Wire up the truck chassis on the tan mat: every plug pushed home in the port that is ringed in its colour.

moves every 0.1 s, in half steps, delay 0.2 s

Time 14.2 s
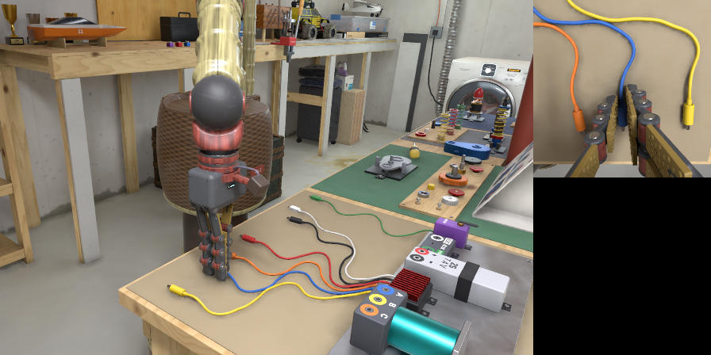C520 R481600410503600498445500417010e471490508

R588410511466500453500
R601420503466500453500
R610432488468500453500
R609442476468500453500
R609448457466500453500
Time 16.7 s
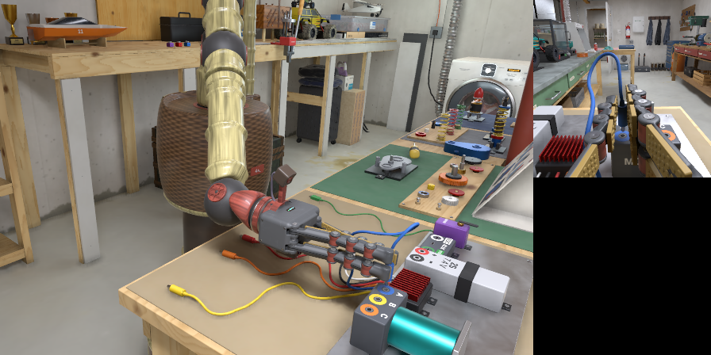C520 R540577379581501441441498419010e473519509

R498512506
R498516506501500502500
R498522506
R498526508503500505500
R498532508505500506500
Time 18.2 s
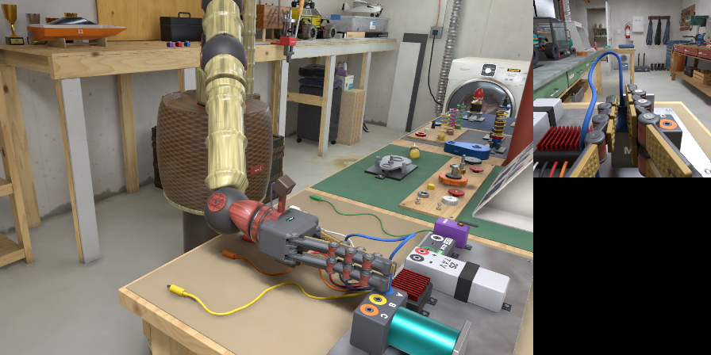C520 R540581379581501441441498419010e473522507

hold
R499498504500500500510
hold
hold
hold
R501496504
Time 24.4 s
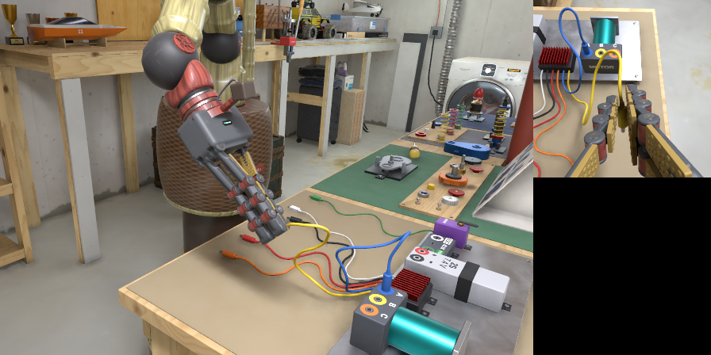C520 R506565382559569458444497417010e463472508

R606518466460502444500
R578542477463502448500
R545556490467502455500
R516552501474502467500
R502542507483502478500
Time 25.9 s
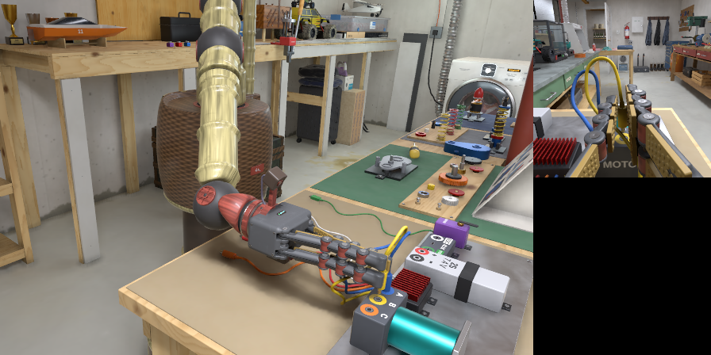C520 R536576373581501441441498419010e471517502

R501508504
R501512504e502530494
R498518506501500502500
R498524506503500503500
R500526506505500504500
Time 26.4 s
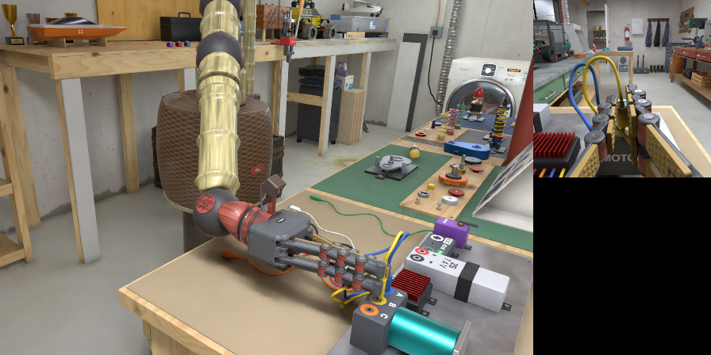C520 R536578373581500441441497419010e471520502

R500532508507500506500
R499534510e500504492
R499534510507500506500
hold
R500526508505500504500
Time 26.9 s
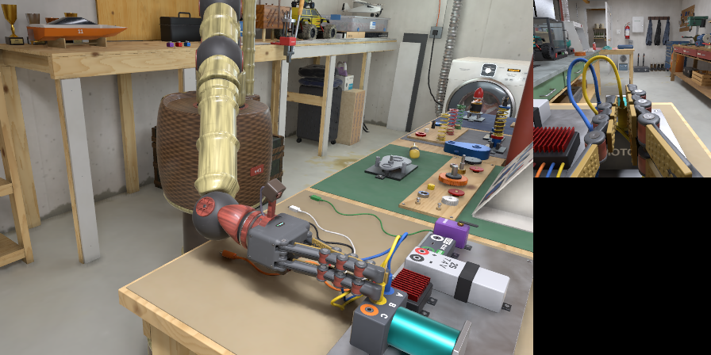C520 R536580373581501441441497419010e471522501

R500518508503500503500
R500510506502500501500
R501502504
R501500504
hold
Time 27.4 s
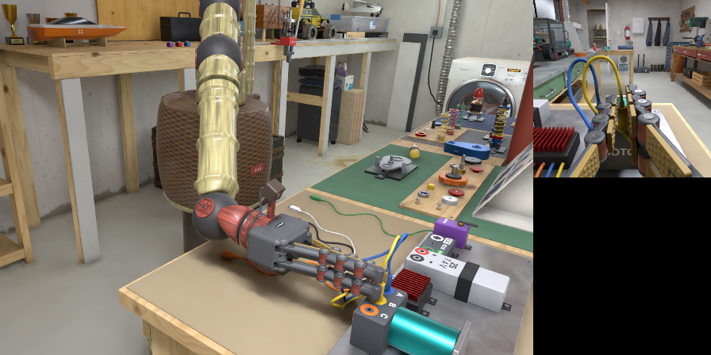C520 R536580373581500441441497419010e471522501

hold
R501500504500500500510
hold
hold
hold
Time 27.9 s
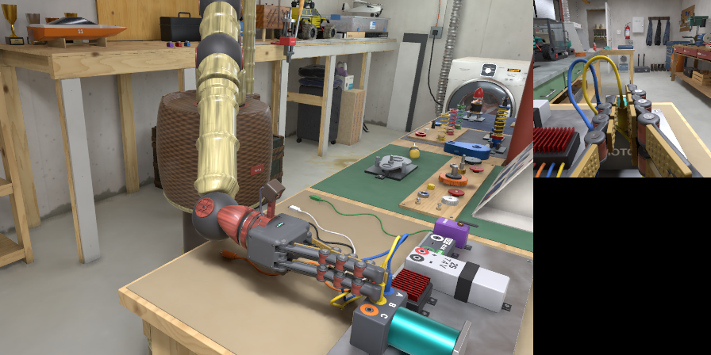C520 R536580373581501441441498419010e471521501

hold
hold
R492492512503500505500
R476492524510500515500
R455490541517498528500
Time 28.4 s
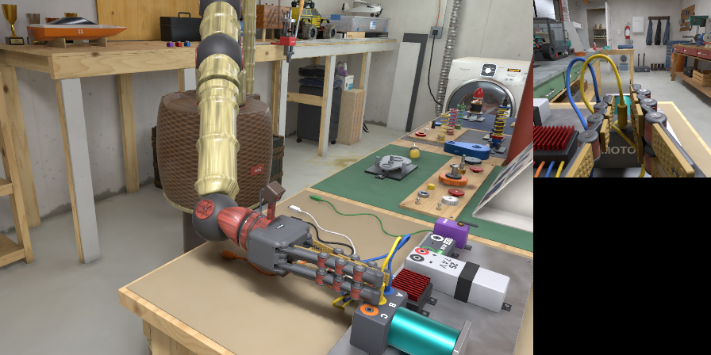C520 R536581373581501441441498419020e471520501

R438488557525498536500
R425492570529496544500
R420494581533496549500
R416500588535496552500
R419504591536496554500
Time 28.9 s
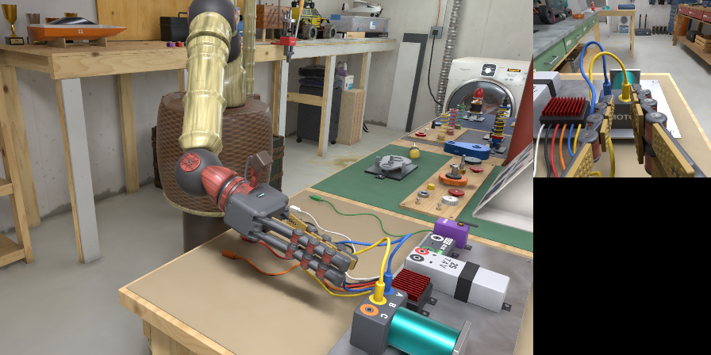C520 R526580381579524443442497418020e466496507

R420508589536496554500
R425510586537496552500
R430516582537496552500
R439520574535496552500
R446522563533496551500
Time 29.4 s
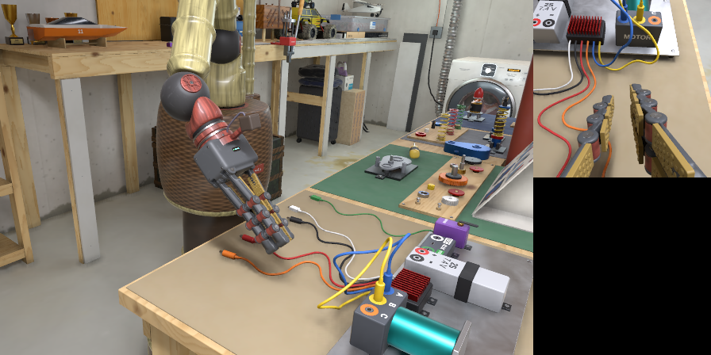C520 R503582405556574462447496415020e463466515

R455528555535496552500
R464532546535496550500
R475530530529498544500
R482524518523498536500
R491516510515498525500
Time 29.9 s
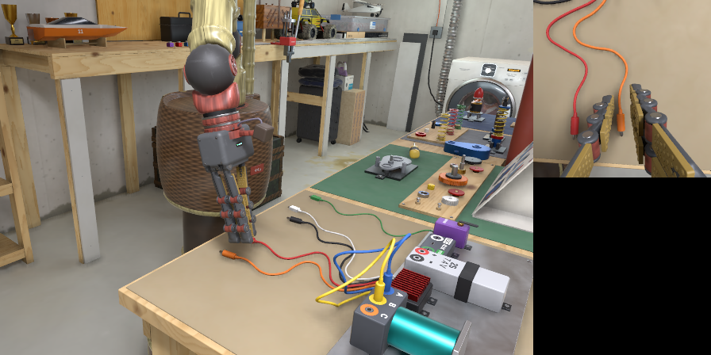C520 R490589420519598488452499413020e470458513

R494508505509500517500
hold
hold
hold
hold
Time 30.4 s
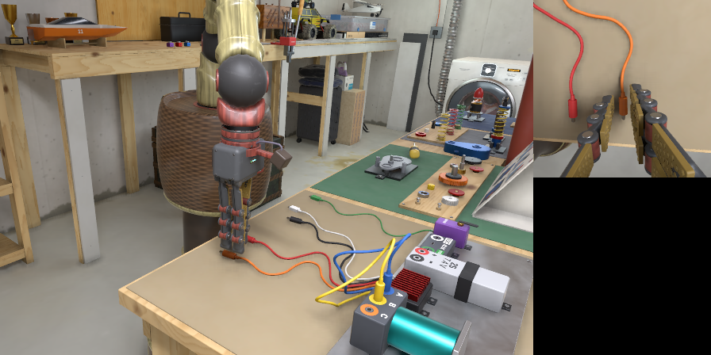C520 R488594422499600501452500412020e476464509

R499510504
R499520504500502500500
R499530504
R498528501
R499522502
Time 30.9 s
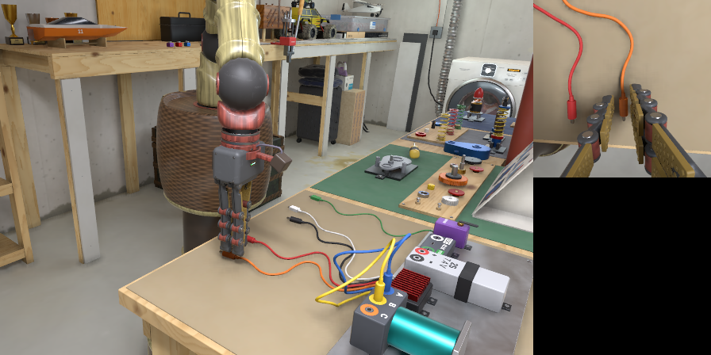C520 R488596422498600501452500412020e476465508

R499512502
hold
hold
R499504502500500500480
hold
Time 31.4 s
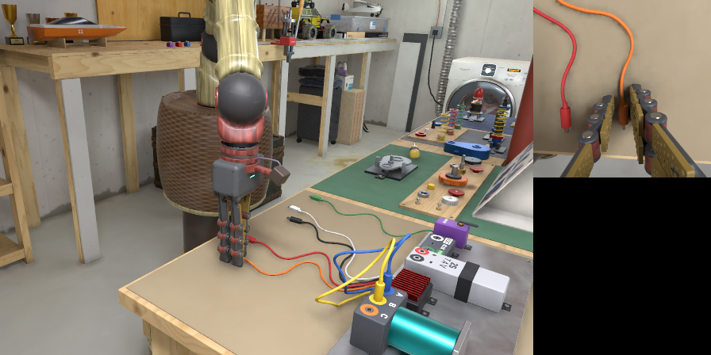C520 R487600422499600501452500412020e476468506

hold
hold
hold
hold
hold
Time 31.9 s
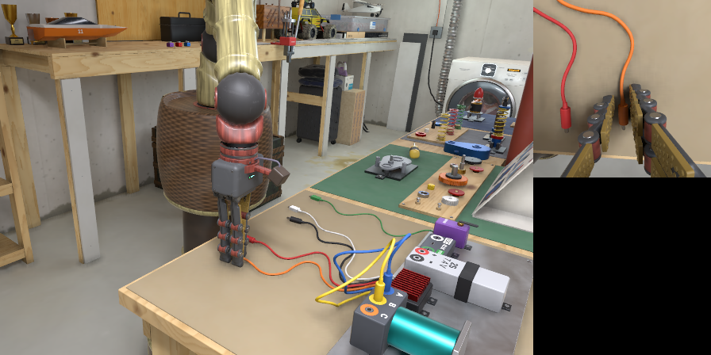C520 R488601422499600501452501412016e476469506

hold
hold
hold
R501492502495500494500
R504474499490502485500
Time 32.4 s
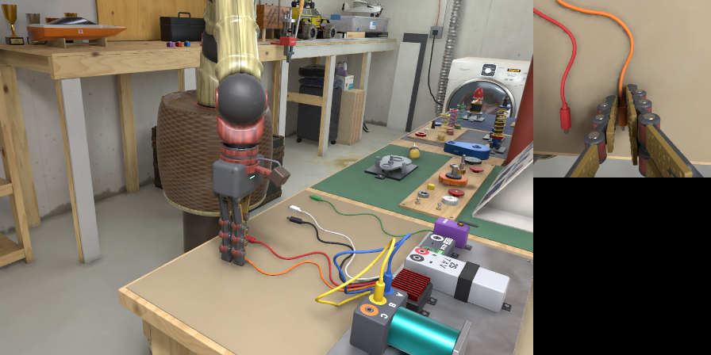C520 R488601422499600501452500412010e476469506

R512444487479502471500
R525412470471502458500
R539394451467502451500
R553390432465502448500
R565400415465502448500
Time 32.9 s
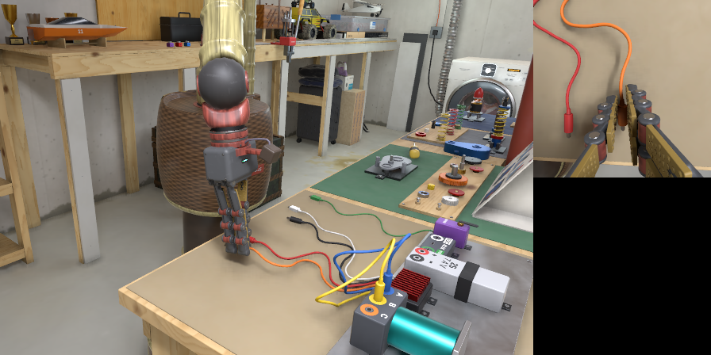C520 R490595420512599491451499413010e470460512

R571410406467502451500
R577420402468502451500
R582426399467504451500
R584440399465504450500
R586456398461504447500
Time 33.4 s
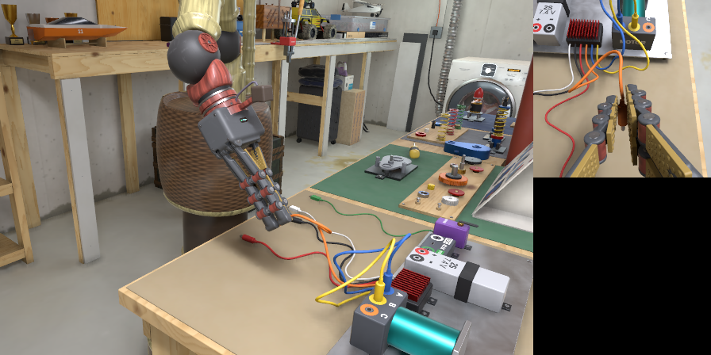C520 R507569398554576464447497415010e466460513

R581484403462502445500
R570514416462502445500
R552538438463504448500
R529554465467506455500
R512554487475504465500
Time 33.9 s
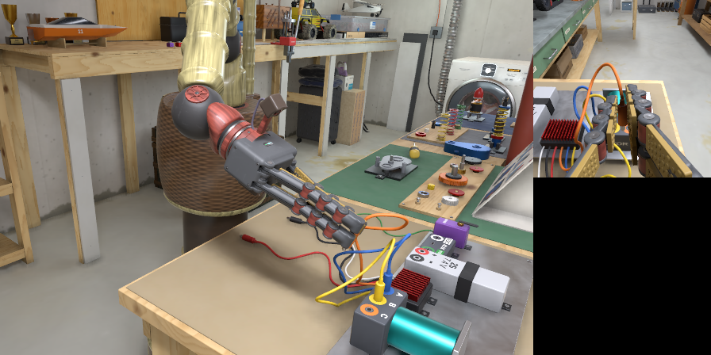C520 R526562374576538448445497417010e468488502

R501540502484502477500
R500522506489502486500
R500506506e502550499
hold
hold
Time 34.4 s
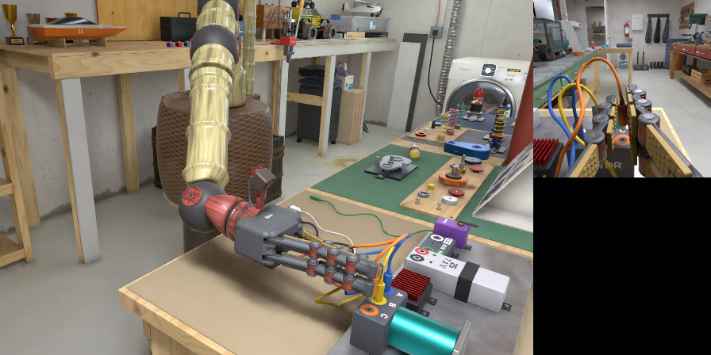C520 R531575367581502441441498419010e469516498

hold
hold
R499504504501500498500
R499506504
R499510504
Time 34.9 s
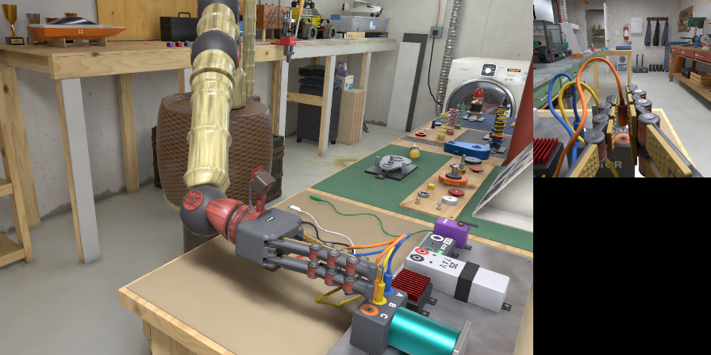C520 R532575367581501441441498419010e469519498

R501506504
R501506504
R501506504
R499512504
R498518506501500502500
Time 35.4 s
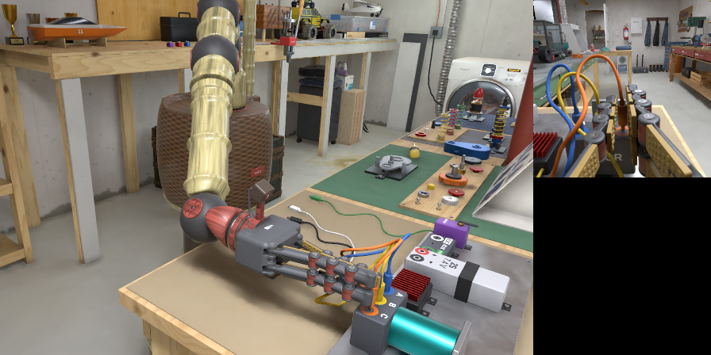C520 R532579367581500441441498419010e469522498

R498522506503500503500
R500528508505500506500
R500534508507500506500
R499538510
R497536510507500506500
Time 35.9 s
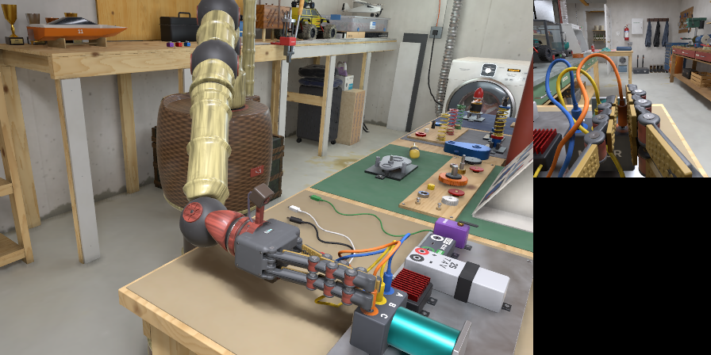C520 R532580367581500441441498419010e469524497

hold
R497526510505500504500
R498518508504500501500
R500508506504500501500
R501502504502502501500
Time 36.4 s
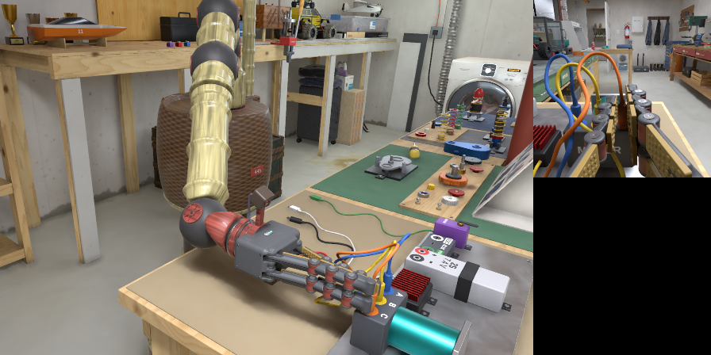C520 R531581367581501441441497419010e469525497

R501500504
hold
hold
R500500506500500500510
hold
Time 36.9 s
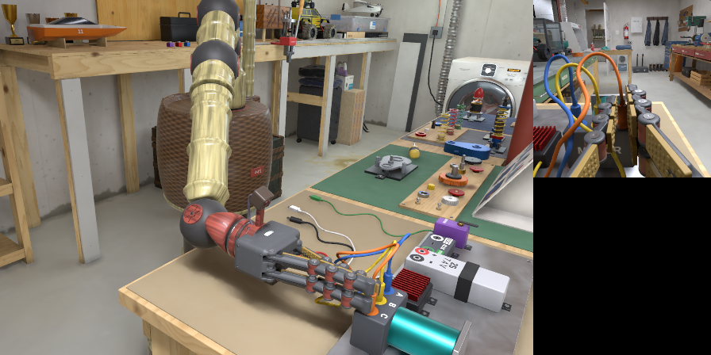C520 R531581367581501441441498419010e469524497

hold
hold
hold
R501498504
hold
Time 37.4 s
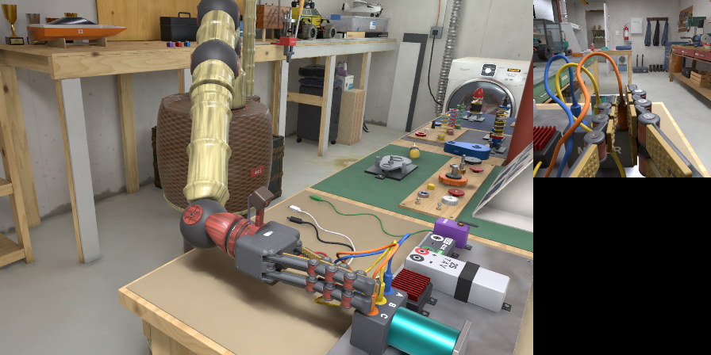C520 R531581367581500441441498419012e469524497

hold
R492492512505500506500
R479490527510498515500
R468488547516498523500
R464490566522498531500
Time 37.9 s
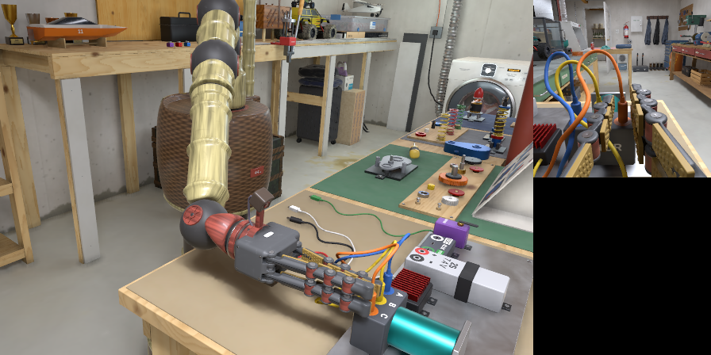C520 R531582368581502441441498419020e469522498

R466492582525498535500
R470492595527496537500
R476500612529496538500
R482500624530494540500
R488502634532494541500
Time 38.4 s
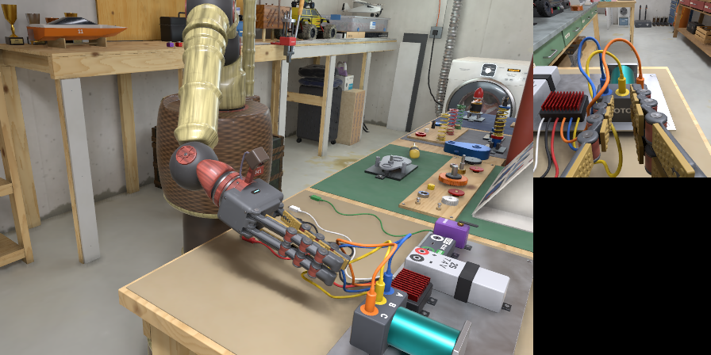C520 R523580384577533445443498418020e466492506

R492502640534494541500
R498508643534492539500
R504510643534492539500
R506516642534492541500
R508516636533492543500
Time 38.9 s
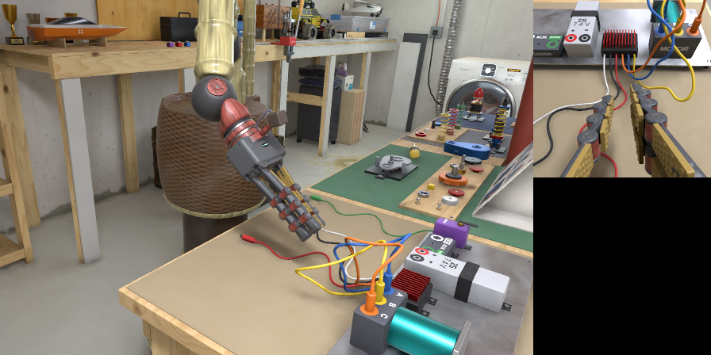C520 R519581417561569461447500415020e469462522

R510518624533492543500
R510522607531494543500
R509526590529494544500
R506528573525496543500
R504526551519498541500
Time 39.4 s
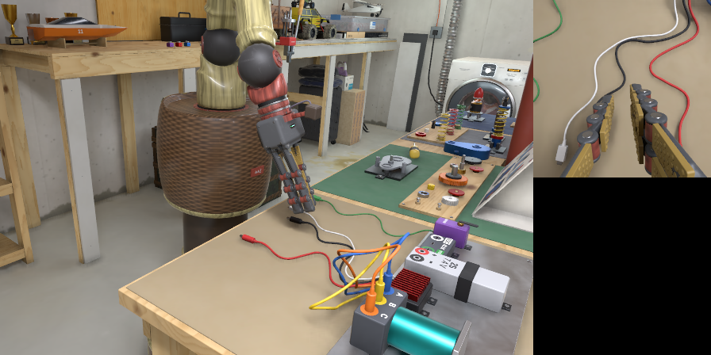C520 R520585447536592484450504413020e479445530

R501522532513500535500
R500514515509502526500
R498510506506502516500
hold
hold
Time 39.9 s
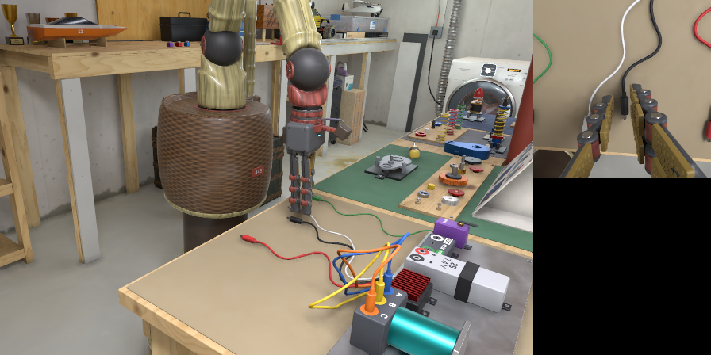C520 R521592461502600500451501413020e491446528

hold
hold
R499508502
R498520499498502501500
R498530501
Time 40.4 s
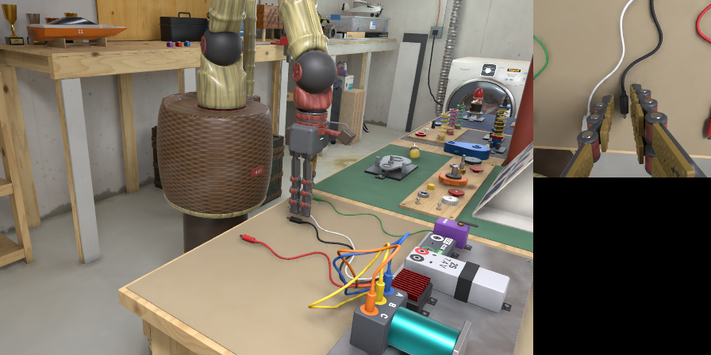C520 R521593461499600501451501413020e493447528

R500528500
R499520502
R499512502
hold
R499502504
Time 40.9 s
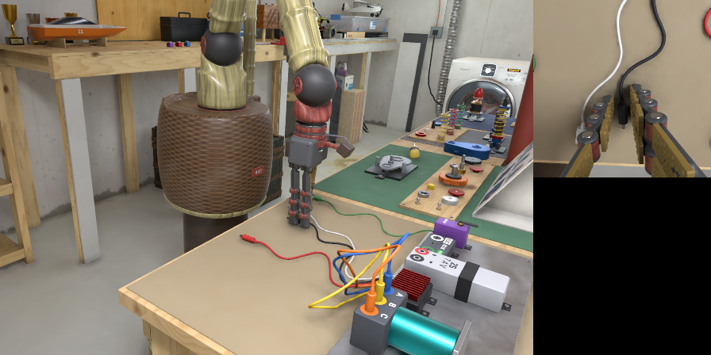C520 R521600460498600501450500414020e494451525

hold
hold
R499502504500500500480
hold
hold
hold
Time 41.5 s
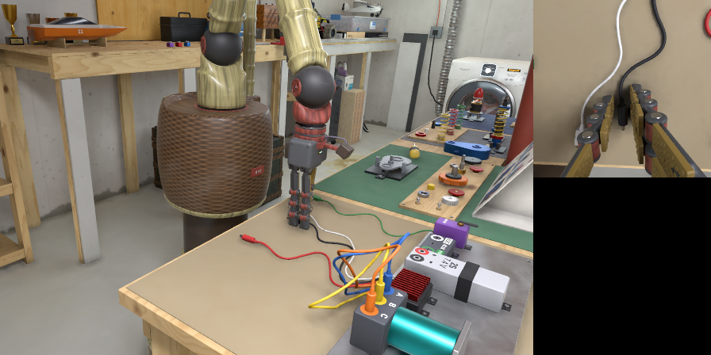C520 R521600460499600501450500414020e494451525

hold
hold
hold
hold
hold
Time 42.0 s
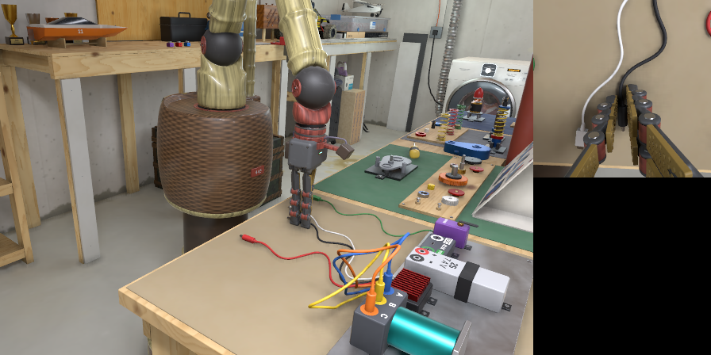C520 R521600460499600501450500413011e494452525

hold
R499492502497500495500
R502476501494498484500
R509454492489498472500
R516432482485500460500
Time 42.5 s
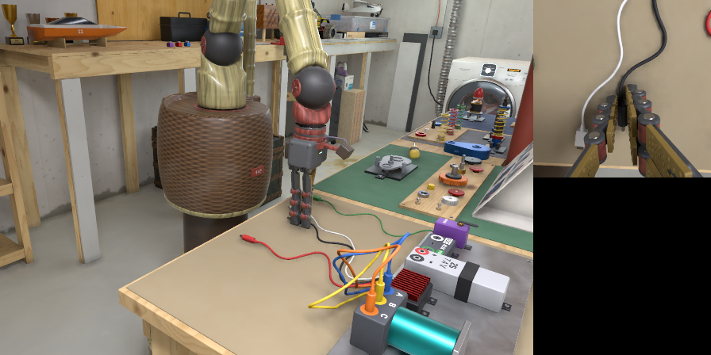C520 R521600460500600500450500414010e493451525

R522422467479502456500
R530422455477502458500
R539426445476502460500
R548430437474504461500
R554430428472506461500e488504497
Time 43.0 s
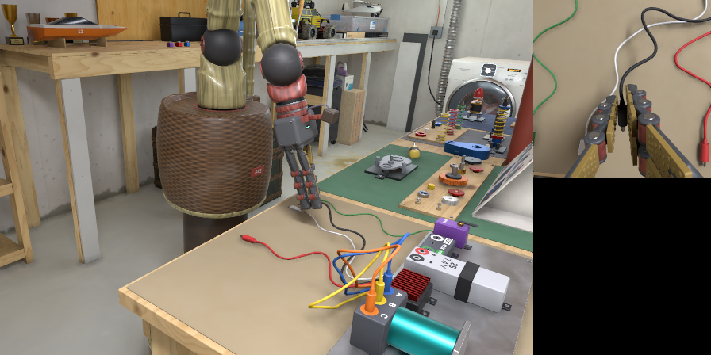C520 R525588455527596488450504413010e483443532

R561430420468506459500
R568432410465506456500
R574446405464506454500
R577456402462506453500
R576472404460506451500
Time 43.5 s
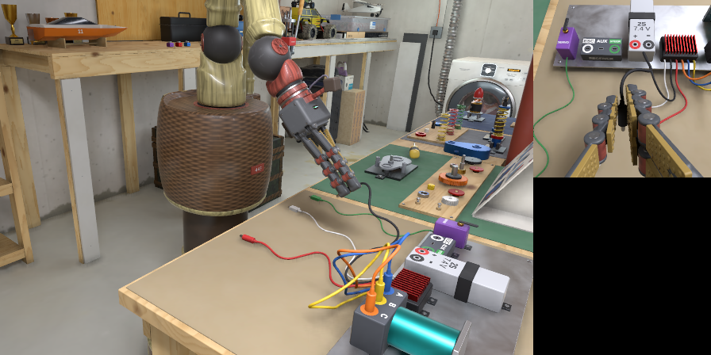C520 R538571437556576467448501415010e480446533

R569496414460506451500
R557522427461506449500
R540544449464504454500
R521558473468504459500e519646443
R507552492476504468500
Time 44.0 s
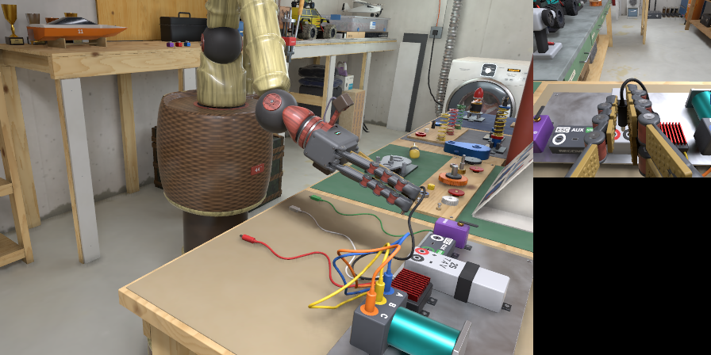C520 R559567411578530446444498417010e483473523

R499540502485502479500
R498516506491500489500
hold
R499500504
hold
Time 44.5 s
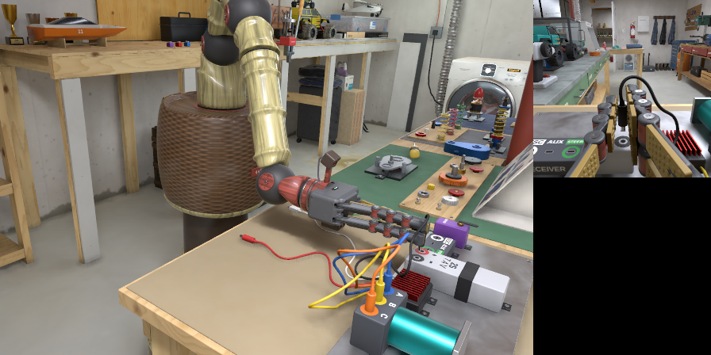C520 R561579407581501441441497419010e486498515

hold
hold
R499500504
R499504504501500498500
R499508502
